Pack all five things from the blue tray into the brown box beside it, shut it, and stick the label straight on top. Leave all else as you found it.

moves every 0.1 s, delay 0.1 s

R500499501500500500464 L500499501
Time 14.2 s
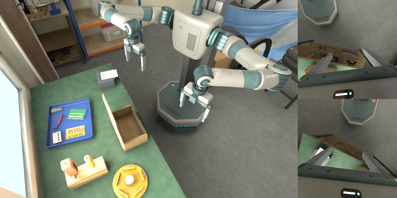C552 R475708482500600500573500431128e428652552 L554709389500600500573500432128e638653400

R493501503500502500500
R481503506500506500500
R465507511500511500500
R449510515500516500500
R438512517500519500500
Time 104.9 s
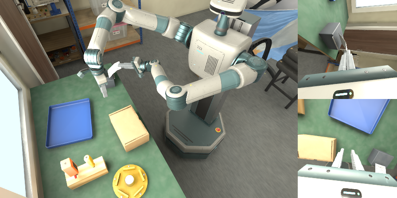C552 R432712425500600500452500588030e452630506 L446717493409526533470405491000e532681393

L522488424500495500500e530489437
L520495417500495500500e536492434
L519498415500495501500e541497435
L518499415500495501500e545497437
L518499415500494500500e549498439
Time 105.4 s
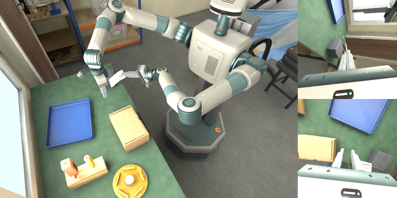C552 R432712424500600500452500588030e452630506 L455713459407525526471405489000e547675365

L518499415500494500500e553497441
L519499416500495500500e556495445
L519499415500495500500e559495449
L519499415500495500500e562494452
L518498415500494500500e562495457
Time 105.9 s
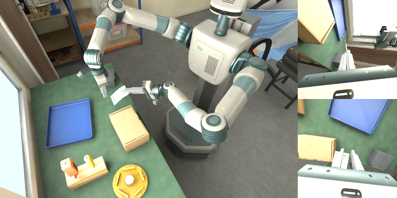C552 R432712424500600500452500588030e452630507 L463713425405525519472405487000e570672343

L518499416500494500500e563497461
L518498420500495500500e562497466
L516499431500496500500e554498474
L513499445500496500500e542499481
L509500465e525501490
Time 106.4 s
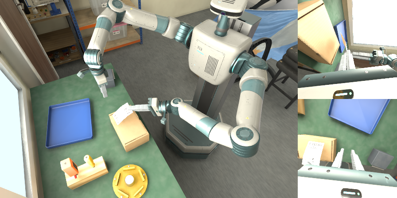C552 R432712424500600500452500588030e452630507 L469713397404525513473405485000e590671332

Le513501495
hold
hold
hold
hold
hold
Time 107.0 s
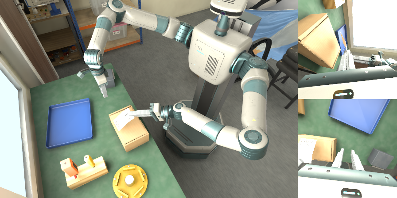C552 R432712424500600500452500588030e452630507 L471713390404526511473405485000e597671330

hold
L500498502
hold
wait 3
R509502487 L504509502
R517506472 L507518503
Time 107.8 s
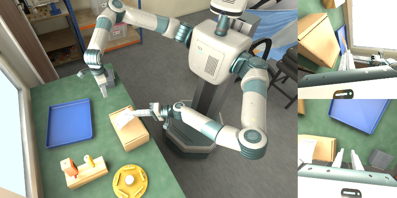C552 R432712424500600500452500588030e452630507 L471713391404526511473405485000e597671330

R527510452 L509526504e503527500
R534513438500499500500 L509529503e503527500
R539516430 L508527503e503527501
R541518428 L507525503e503525501
R541521428 L506522503e503521501
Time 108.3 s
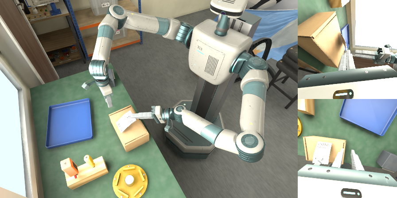C552 R442716406500600500452500588030e455631489 L473722392404526511473405485000e598680330

R539526433499499500500 L505519503e501518502
R528534452 L504514503e501512501
R517540473 Le500507501
R507537489
R502528498
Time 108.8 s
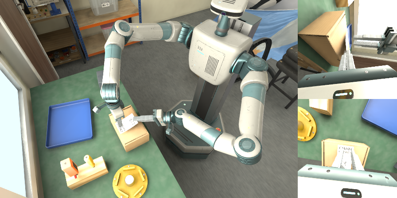C552 R456729382500600501451500587030e463641465 L475729393404525511473405485000e599686330

R501516500
hold
hold
hold
L501499501500500500513
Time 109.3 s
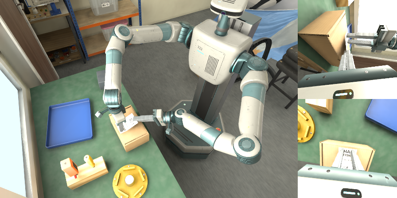C552 R456734382500600500451500587030e462643464 L475729393404525511473405485000e599686330

hold
hold
L501499501
L506498504
L515495508
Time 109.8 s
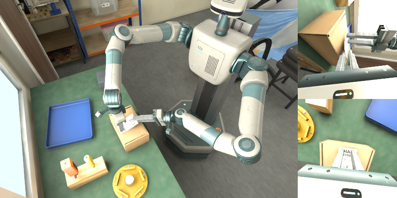C552 R456734382499600500451500587030e462643464 L475729393404525511473405485013e599686330

L526494514
L535495519501500499500e512500496
L535506519502500496500e511502496
L526524514504500492500e505503498
L515537509506500489500e500508501
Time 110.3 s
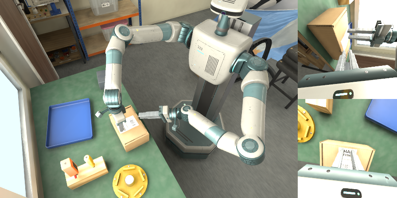C552 R456734382499600500451500587030e462643464 L486729399405527512471406483013e602687329

L504540503506500489500e496507502
L497532499505500491500e494503502
L492521496
L491510495
hold
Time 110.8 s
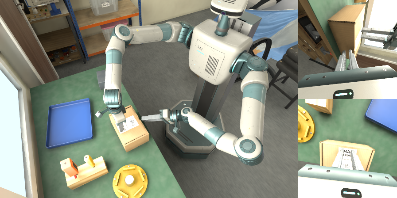C552 R456734382499600500451500587030e462643464 L487742400408537514461411477013e601689330

hold
hold
hold
R505504503
R512504507
R520504512
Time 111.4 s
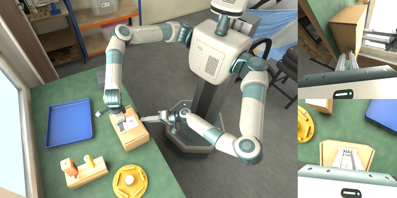C552 R457734382499600499451500587030e462642465 L485742399409538514460411477013e600689330

R527504516
R530503517
R531503518 L498500500500500499500
R530504517
R529504517
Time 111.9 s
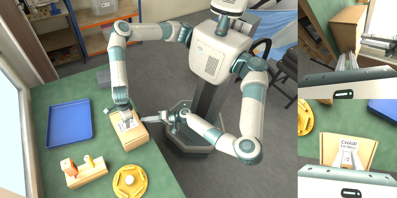C552 R467735388499600499451500587030e461638468 L485743399409538514459412477013e600688330

R528504517 L499499500500500500500
R528504517
R523504514
R516503510
hold
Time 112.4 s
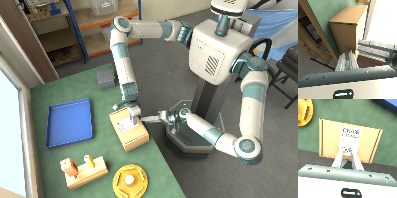C552 R475735393498600499451500587030e461635471 L486743399409538514459412477013e600688330

L498499500
hold
hold
hold
R501491502 L509496506
R500477503501500499540 L520490509500500500540
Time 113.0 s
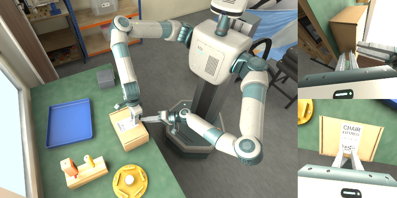C552 R476735393499600500451500587030e461635471 L486742399409538514459412477013e600688330

R495458507 L532477503500500500540
R490444514 L538463493500500500540e533469487
R483440523 L538453481500500500524
R475442530 L534450474
R471445534 L527457475
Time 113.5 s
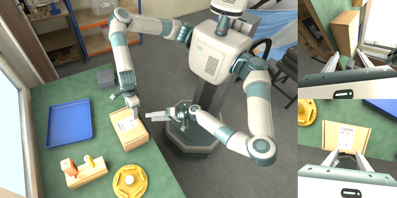C552 R473718398500600500451500587070e461628478 L498731397409538514459412476070e609681327

R470449535 L520466479
R475457531e498485533 L513478487
R481466525e500488525
R488478516
hold
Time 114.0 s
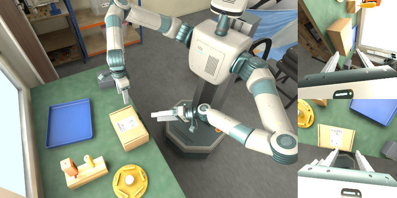C552 R462699410500600500451500587070e459619495 L505720390409539514459412476070e624668324

hold
R500499501500500500500
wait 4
R500500502
hold
R500500502
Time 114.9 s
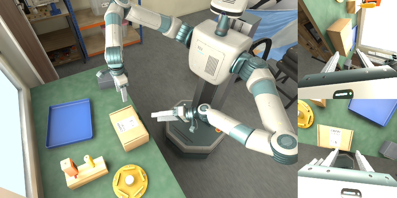C552 R461698411500600500451500587070e459619495 L505720390409538514459412476070e624668324

hold
hold
hold
hold
hold
